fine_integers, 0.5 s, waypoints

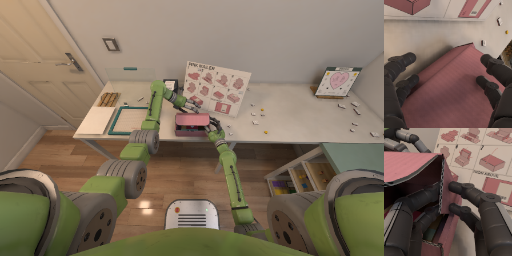R 577 -104 104, 96 28 -7, 28 -96 2, 2, tips 19 -10 147, 18 8 146, -18 8 146, -18 -10 147. L 675 0 102, 9 -69 -72, -49 -66 57, 91, tips 19 54 147, 18 -54 147, -18 -53 146, -18 53 147. Base. Head 0 56. Camera 105 0 722, 56 0 -83, 0 -100 0
57669,-10444,10433,-21451,-3331,-20116,165,1866,-952,14684,1842,813,14592,-1842,779,14613,-1842,-999,14713,67517,22,10151,23313,-5706,3475,9139,1852,5388,14687,1842,-5351,14660,-1842,-5342,14648,-1842,5343,14675,0,0,0,10,9689

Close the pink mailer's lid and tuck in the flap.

57713,-10421,10423,-21450,-3348,-20111,2566,1864,-2088,14698,1842,2118,14655,-1842,2079,14673,-1842,-2133,14647,67536,45,10137,23312,-5704,3471,9190,1851,5406,14685,1842,-5387,14656,-1842,-5378,14645,-1842,5379,14672,4,4,1,4,9691
